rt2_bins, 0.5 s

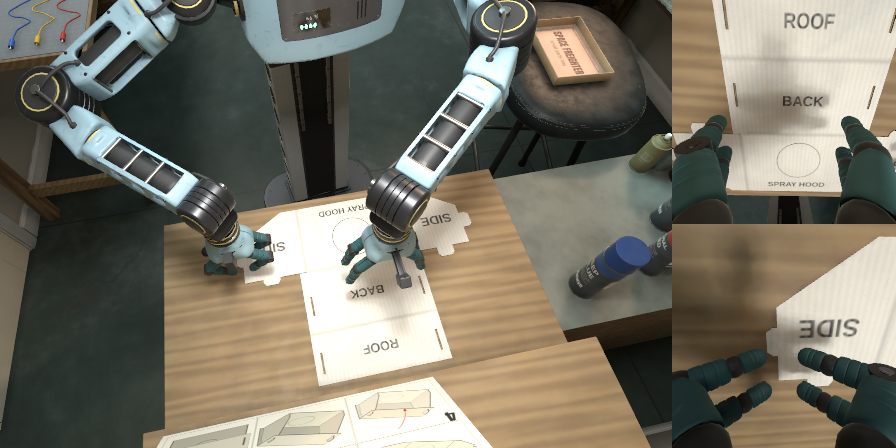R 406 -294 21, 2 6 -100, 14 99 6, 26, tips 19 -22 110, 19 20 111, -19 20 111, -19 -20 111. L 521 -47 87, -1 0 -100, -13 -99 0, 112, tips 19 66 131, 19 -66 131, -19 -66 131, -19 66 131. Base. Camera 785 -223 801, -45 15 -88, 33 94 -1

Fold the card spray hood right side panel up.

0 128 128 118 128 128 128 167 128 124 129 128 133 129 128 133 129 128 123 129 131 128 89 128 128 128 0 128 128 128 128 128 128 128 128 128 128 128 128 128 128 128
